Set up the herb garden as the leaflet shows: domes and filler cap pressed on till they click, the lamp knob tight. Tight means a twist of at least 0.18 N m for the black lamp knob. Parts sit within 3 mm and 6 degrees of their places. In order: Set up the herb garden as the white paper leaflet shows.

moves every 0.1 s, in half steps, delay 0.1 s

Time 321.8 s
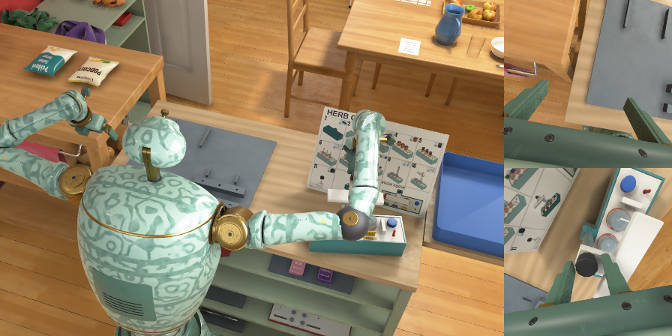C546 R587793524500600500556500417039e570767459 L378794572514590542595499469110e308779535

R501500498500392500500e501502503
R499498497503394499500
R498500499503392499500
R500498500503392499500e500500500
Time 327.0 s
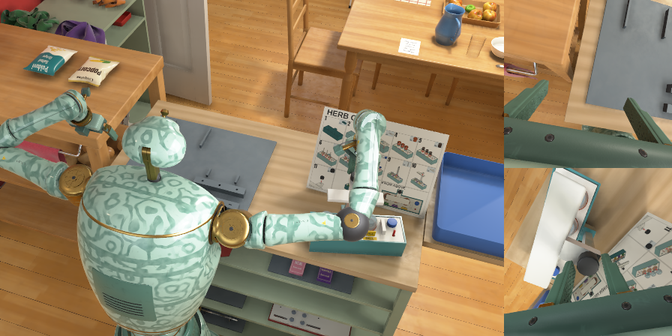C546 R587793524499600500445500583039e571771462 L378794572514590542595499469110e307778535

R499500497500456500500
R501500498503418499500
R500498500503400499500
R499498497501396498500
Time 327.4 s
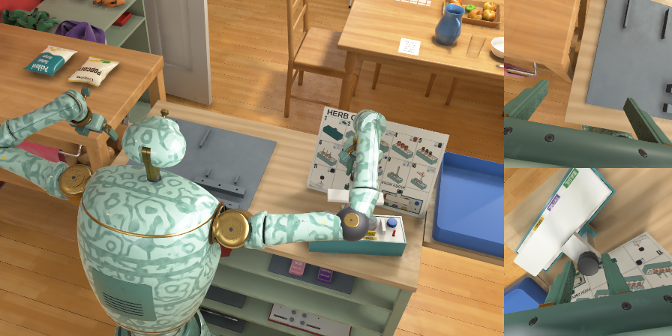C546 R587793524499600500416499554039e571770461 L378794572514590542595499469110e307778535

R499498497501396498500
R498498499503396499500
R498498499503396499500
R499500497501396498500
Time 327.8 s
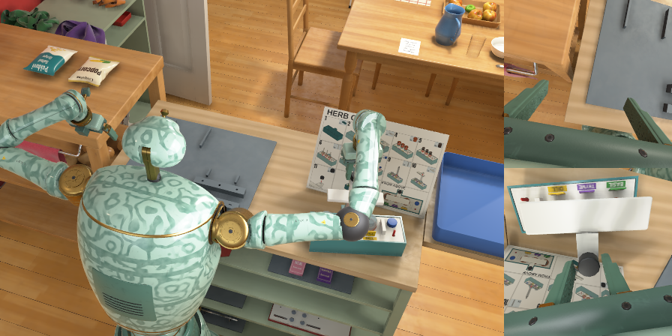C546 R587793524499600500402499479039e571769461 L378794572514590542595499469110e307778535

R501500498501396498500
R501498498501396498500
R498498499501394498500
R498500499503396499500
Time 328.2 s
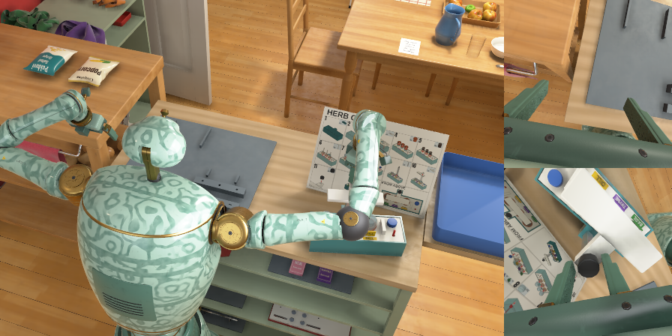C546 R587793524499600500446500416039e571768460 L378794572514590542595499469110e307778535

R498500499503396499500e501506498
R499498497501396498500
R501498498501396498500
R501498498503396499500
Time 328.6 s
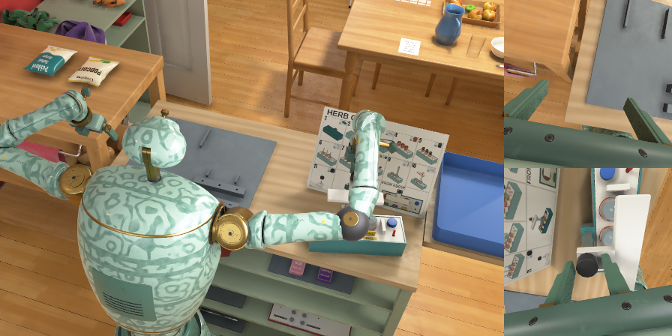C546 R587793524500600500522500402039e571768460 L378794572514590542595499469110e308779535

R499500497502396501500e502506501
R498500499501396498500
R500500500501396498500
R500498500503396499500
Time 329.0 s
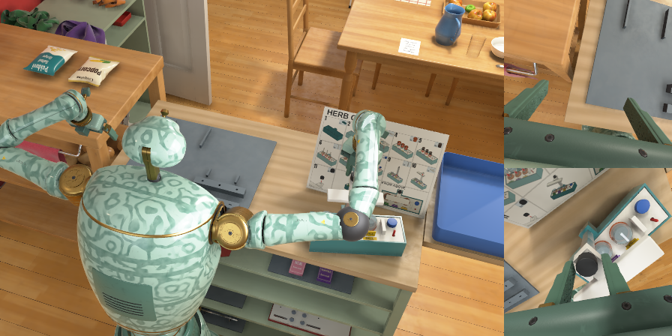C546 R587793524500600500584500446039e571768460 L378794572514590542595499469110e307778535

R499498497502396501500e501502503
R499498497501396498500
R500500500503396499500
R500498500503404499500e501500503
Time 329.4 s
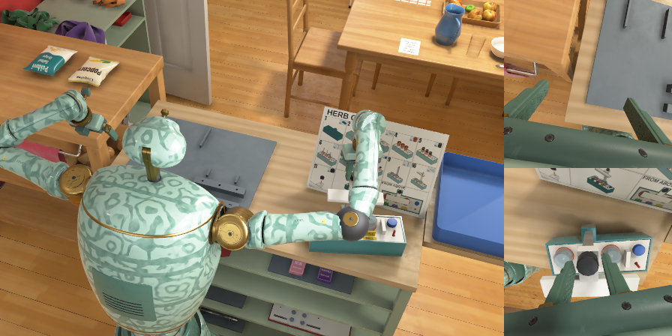C546 R587793524500600500598500521039e571767460 L378794572514590542595499469110e308779535

R501500498500438500500
hold
hold
R498498499
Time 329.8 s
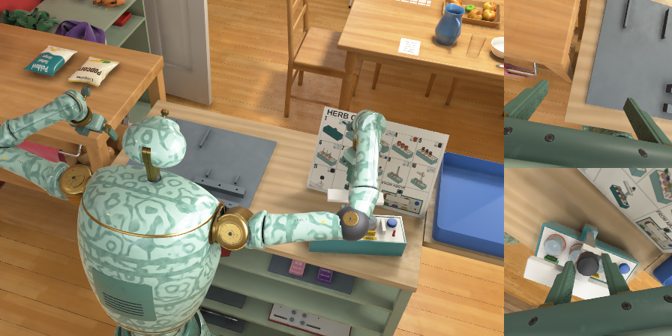C546 R587793524499600500583501555039e571767460 L378794572514590542595499469110e308779535

R498498499500500500461
hold
hold
hold
R500498500500508500500
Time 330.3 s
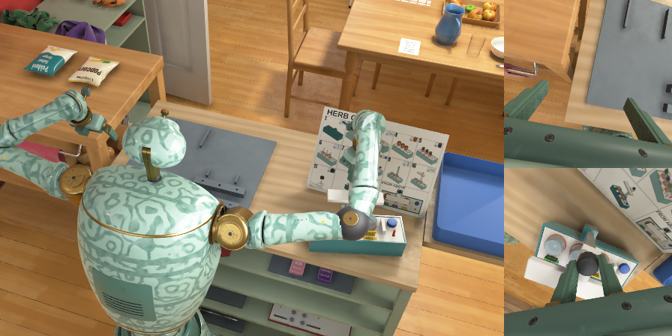C546 R587793524499600499583501555029e571767460 L378794572514590542595499469110e308779535

R498498499500544500500
R498500499500582500500
R498500499500600500500
R498500499499604502500
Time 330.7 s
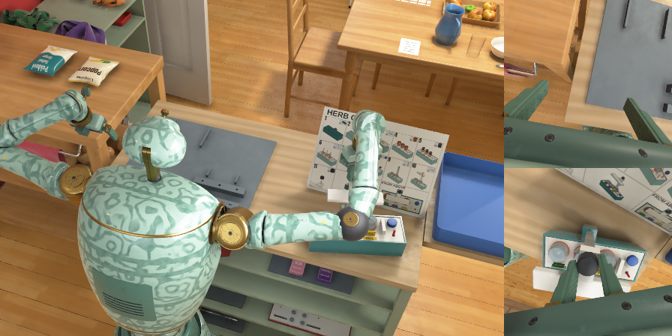C546 R586793524499600500597501526029e571768460 L378794572514590542595499469110e308779535

R498500499497606501500
R498500499497604501500
R498500499497604501500
R498500499499604502500
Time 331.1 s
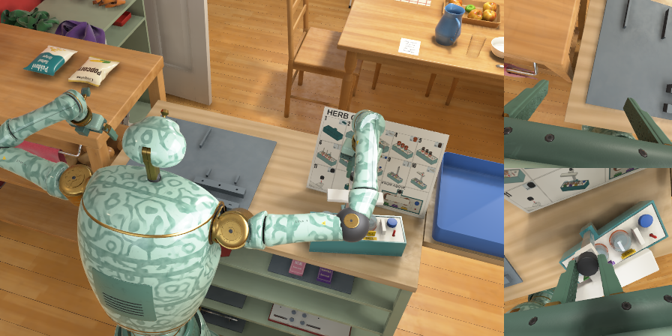C546 R586793524500600500587500450029e571770461 L378794572514590542595499469110e308779535

R498500499497604501500e498496499
R500500500497604501500
R499500502497604501500
R499500502497606501500e499498502
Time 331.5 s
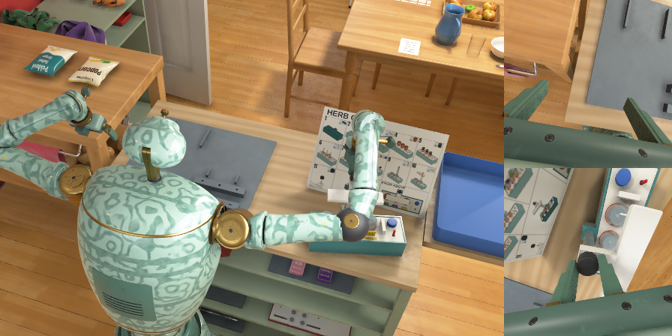C546 R586793524499600500526501404029e571770461 L378794572514590542595499469110e308779535

R500500500497604501500
R500500500497604501500e499496502
R500500500497606503500
R500500500497604503500e498492504
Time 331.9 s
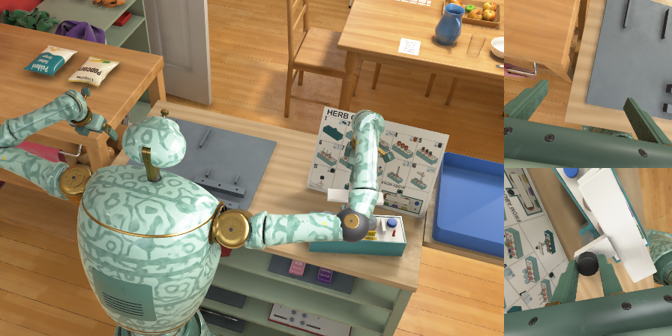C546 R586793524500600501450501413029e571770461 L378794572514590542595499469110e307778535

R500500500497604503500
R501500498498606504500
R501500498498604504500e500502500
R501500498498606504500
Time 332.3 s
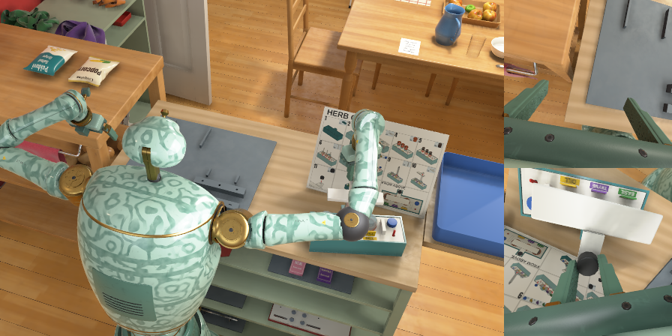C546 R587793525500600500403500474029e571770461 L378794572514590542595499469110e308779535

R501500498498606504500e499496502
R501500498498604504500
R499500497499604502500
R499500497499598502500
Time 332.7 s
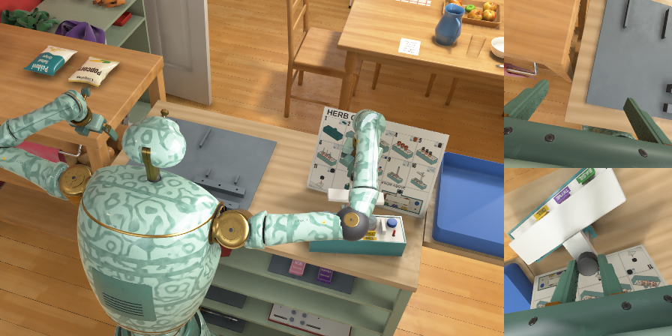C546 R587793524500600500413500550029e571770462 L378794572514590542595499469110e308779535

R500500500499560502500
R500498500499522502500
hold
hold
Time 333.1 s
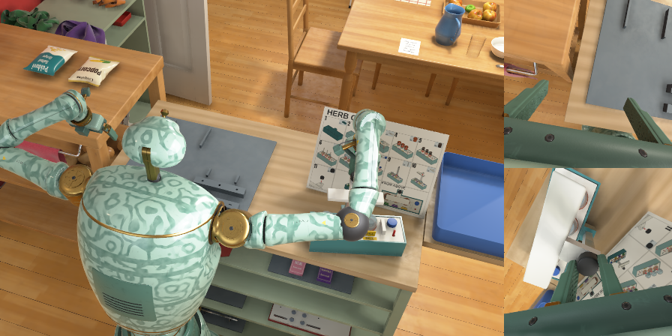C546 R587793524500600499446500584029e572771462 L378794572514590542595499469110e308779535

R499498497502500501510
hold
hold
R500500500
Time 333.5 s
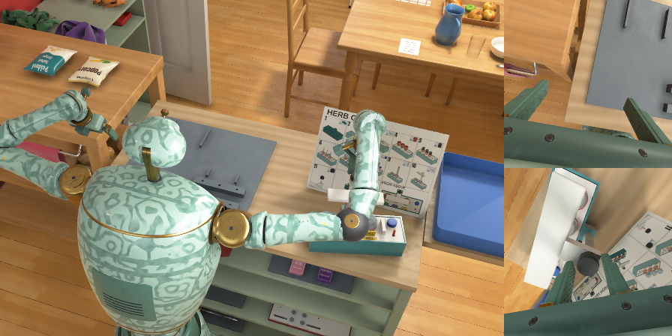C546 R587793524499600500446500584039e572771462 L378794572514590542595499469110e308779535

R500500500500492500500
R498500499500456500500
R498498499501418498500e496488494
R499498497501400498500
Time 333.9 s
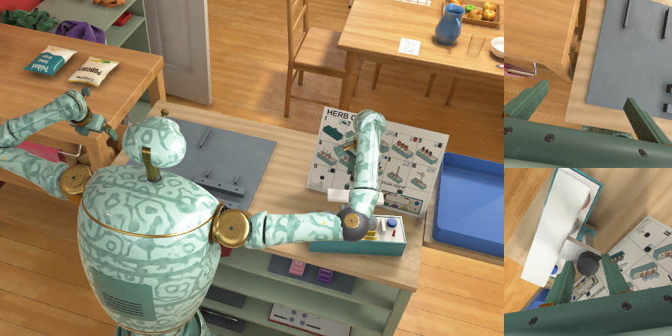C546 R587793524499600500435500576039e571771462 L378794572514590542595499469110e308779535

R499498497503394499500
R501500498503394499500
R500500500501396498500
R498498499501396498500
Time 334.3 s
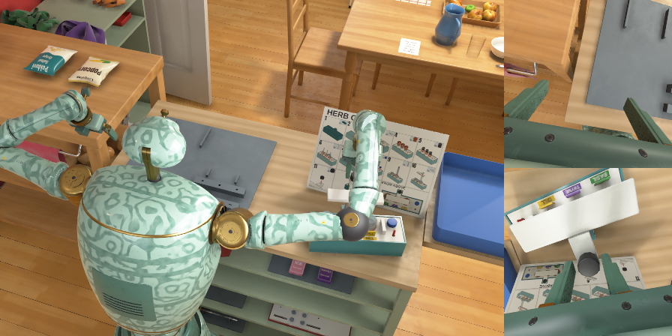C546 R587793524499600500400499508039e571769461 L378794572514590542595499469110e308779535

R499498497501396498500
R499500497501396498500
R498500499502396501500
R498498499502396501500
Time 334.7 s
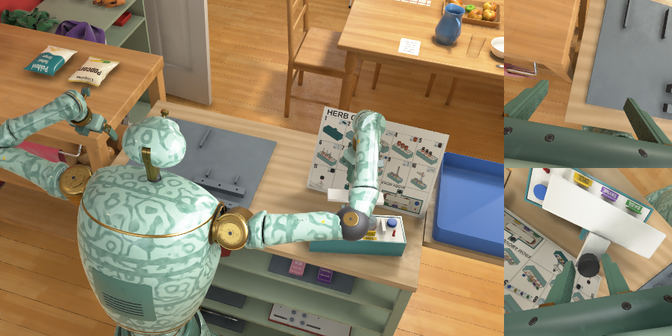C546 R587793524500600500423500436039e571768460 L378794572514590542595499469110e308779535

R501498498501396498500e500502500
R499498497501396498500
R499500497503396499500
R498498499503396499500e501504498
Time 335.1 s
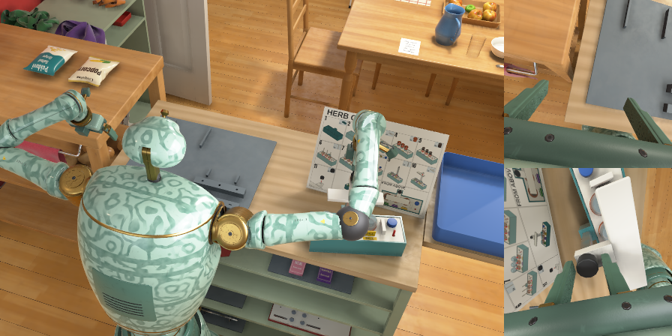C546 R587793524499600499491499400039e571767460 L378794572514590542595499469110e308779535

R501500498503396499500
R501500498503396499500
R500498500503396499500
R498498499501396498500e501504503
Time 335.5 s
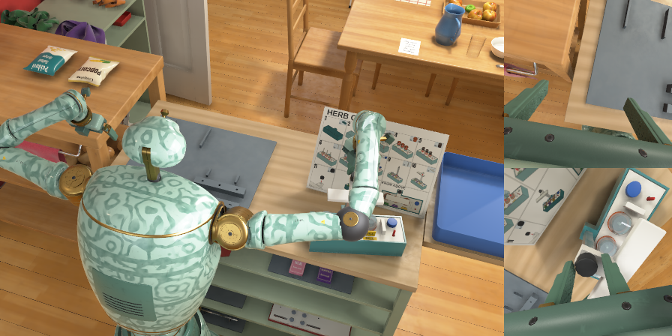C546 R587793524499600500564501423039e571767459 L378794572514590542595499469110e308779535

R498498499501396498500
R501500498503396499500
R501498498503396499500
R498500499501396498500e502506501
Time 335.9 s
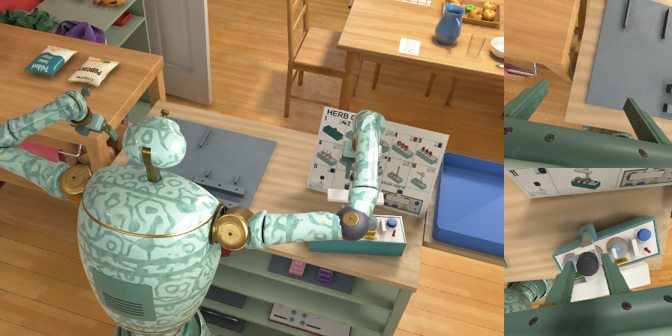C546 R587793524499600500600501491039e571767460 L378794572514590542595499469110e308779535

R498500499500404500500
R501500498500438500500
hold
hold
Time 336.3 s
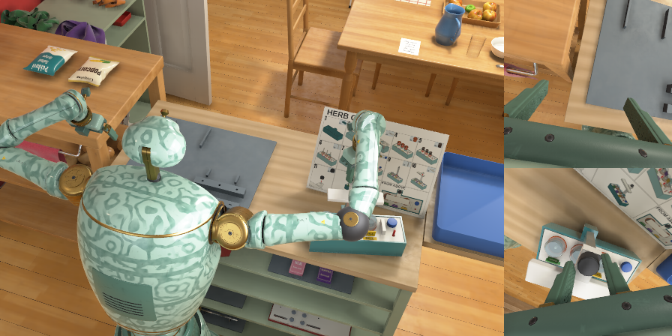C546 R587793524499600500585501553039e571768460 L378794572514590542595499469110e307778535

R500500500
R500500500500500500461
hold
hold
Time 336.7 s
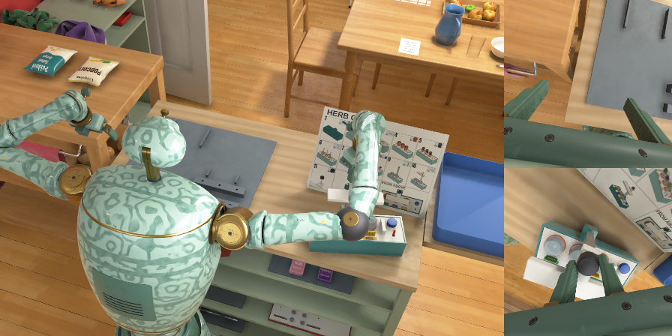C546 R587793524500600500584501555029e571768460 L378794572514590542595499469110e307778535

hold
R498498499500508500500
R498498499499544502500
R498498499499584502500
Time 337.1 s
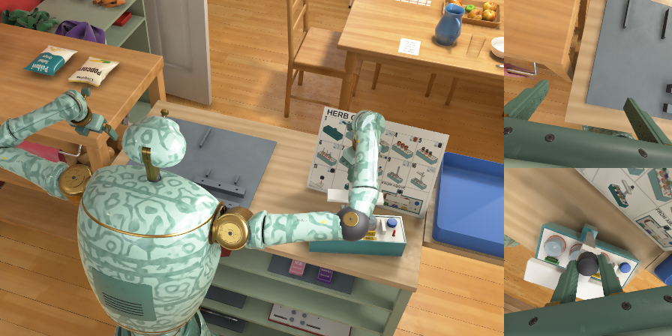C546 R587793524500600500587500549029e571768460 L378794572514590542595499469110e307778535

R496498498499600502500
R496500498499604502500
R496500498499604502500
R496500498498606504500
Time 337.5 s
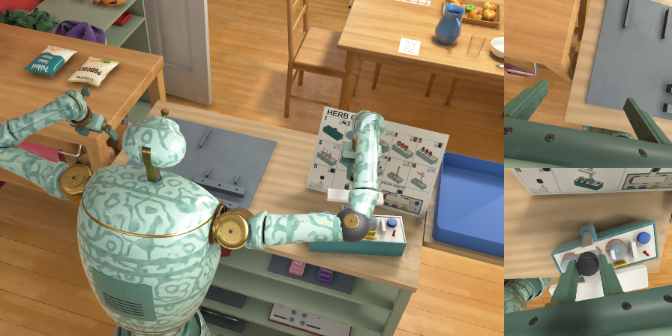C546 R586793524500600500597500476029e571769460 L378794572514590542595499469110e307778535

R496500500497604503500
R497500501497604503500
R499500502499604502500e499498502
R500500500499604502500
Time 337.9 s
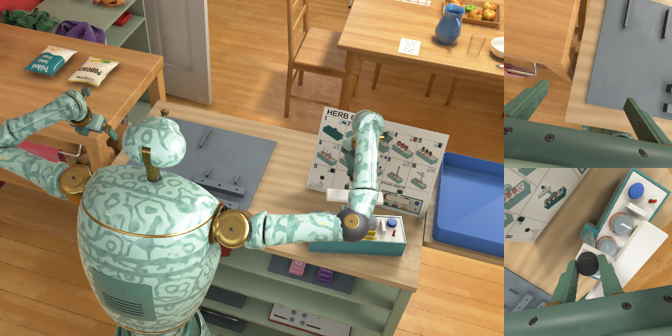C546 R586793524499600500552500415029e571771461 L378794572514590542595499469110e307778535

R500500500497606501500e499496502
R499500502497606501500
R499498502497604501500e499498502
R500498500497604501500
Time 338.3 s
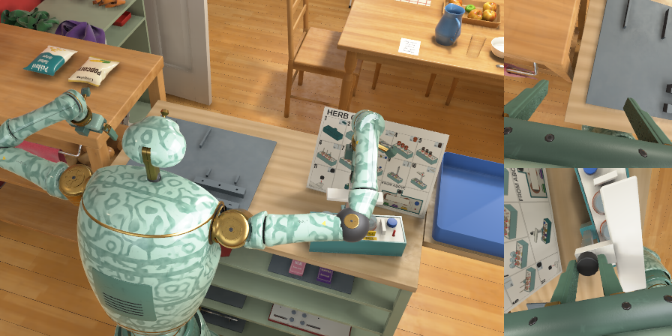C546 R586793524500600500476500403029e571771461 L378794572514590542595499469110e307779535

R500500500497606503500e498492504
R500500500497604503500
R500500500497604503500
R501500498497604503500e499496502
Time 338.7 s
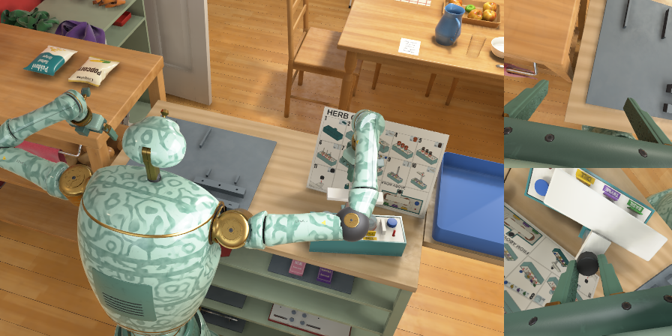C546 R586794525500600500415500448029e571770461 L378794572514590542595499469110e308779535

R501500498498606504500
R501498498499606502500
R500500500499604502500e499498502
R500500500498598504500
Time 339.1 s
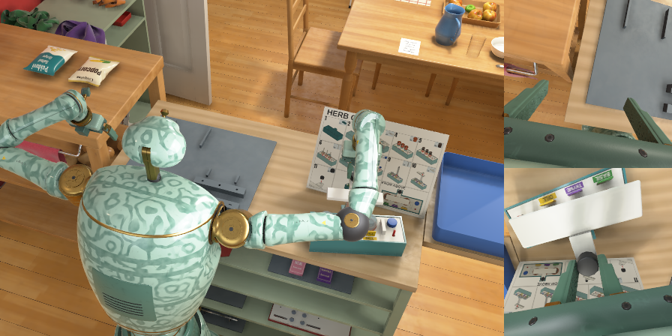C546 R587794525500600500403500524029e571770462 L378794572514590542595499469110e307778535

R501500498499564502500
hold
hold
hold
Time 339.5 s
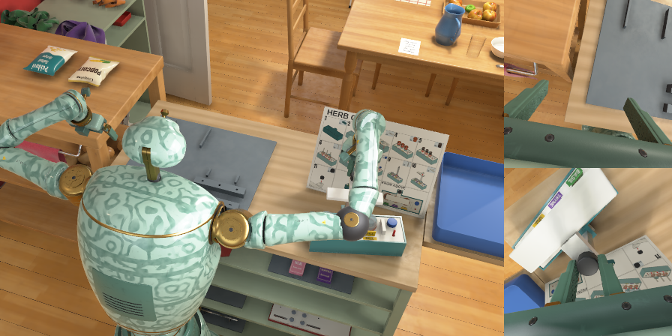C546 R587794525500600500418500557029e571770462 L378794572514590542595499469110e308779535

hold
hold
R501500498
hold
hold
R501500498500502500531
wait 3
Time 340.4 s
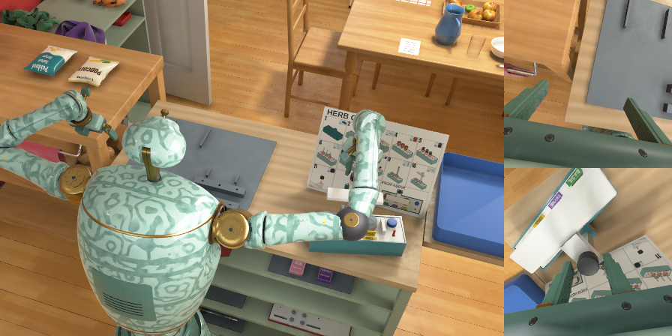C546 R587794524500600500418500557058e571770462 L378794572514590542595499469110e308779535

R500484500
R500458500
R479446502500496500500e490456507
R444452507500486500500e490460502
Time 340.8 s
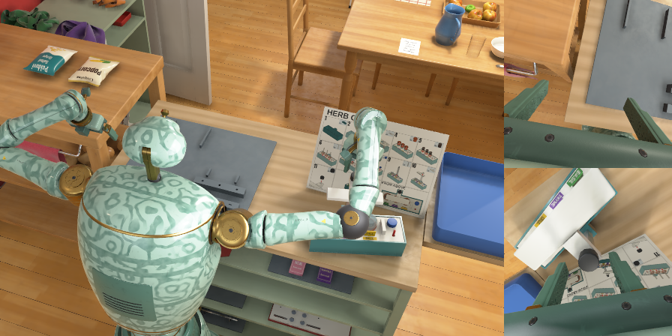C546 R587790524500600500418500558060e571768463 L378794572514590542595499469110e308779535

R420468512500478500500e493472506
R408484513500474500500
R405496516500472500500
R403502515499472502500
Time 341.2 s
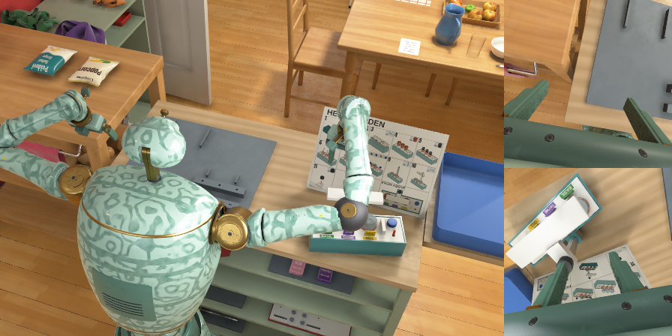C546 R572783527500600500411500546060e569762464 L378794572514590542595499469110e307779535

R403504515499474502500
R405506516499474502500
R406510514499474502500
R407514515499474502500
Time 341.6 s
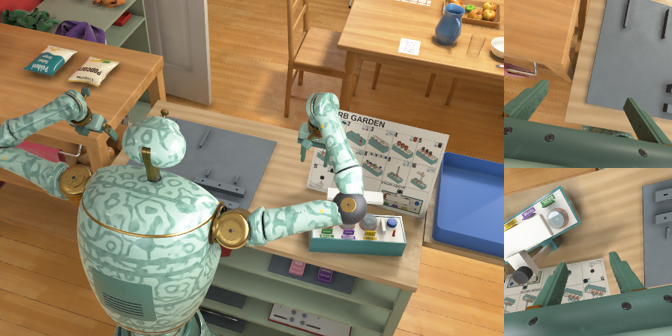C546 R552783531500600499404500527060e569761469 L378794572514590542595499469110e308779535

R422520512501478503500
R441526508501484503500
R463522503501490503500
R484510501
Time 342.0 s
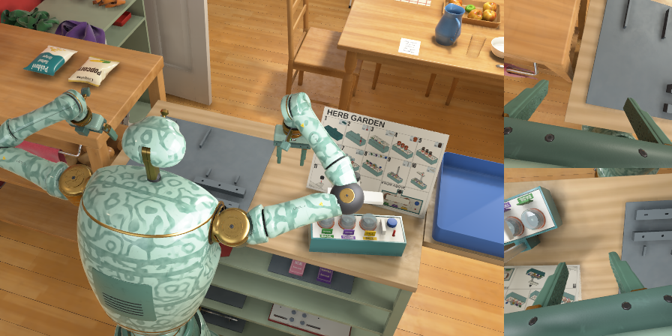C546 R535787534500600499401500511060e569762478 L378794572514590542595499469110e308779535

hold
hold
hold
hold
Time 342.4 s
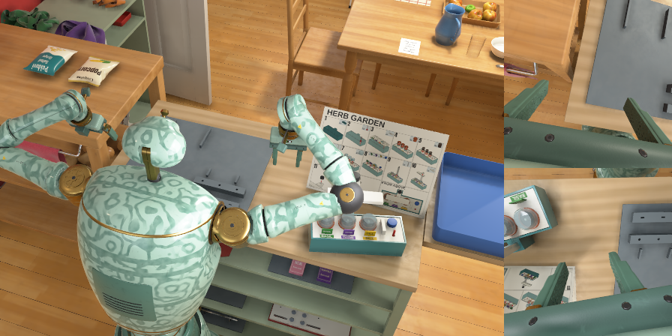C546 R533789534499600500400499510060e569763479 L378794572514590542595499469110e308779535

hold
hold
hold
hold
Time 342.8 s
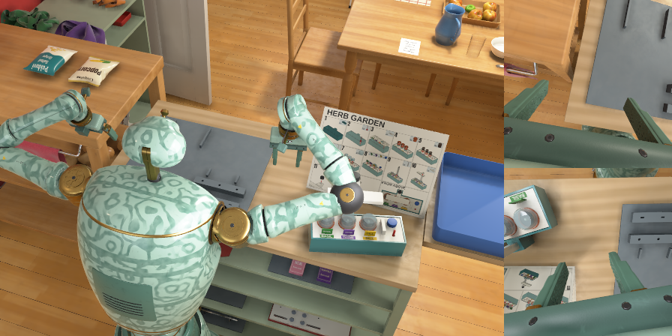C546 R533789534499600500400499510060e569763479 L378794572514590542595499469110e307779535

hold
hold
hold
hold
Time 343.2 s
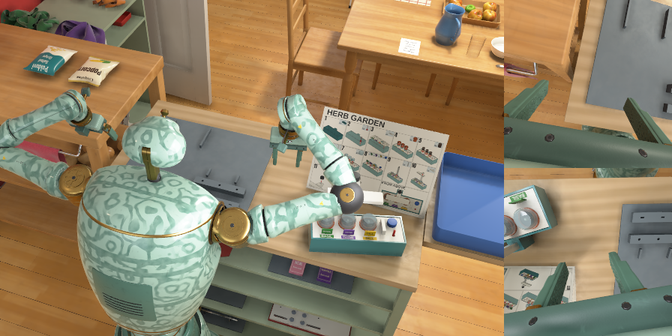C546 R533789534499600500400499510060e569763479 L378794572514590542595499469110e307779535

done
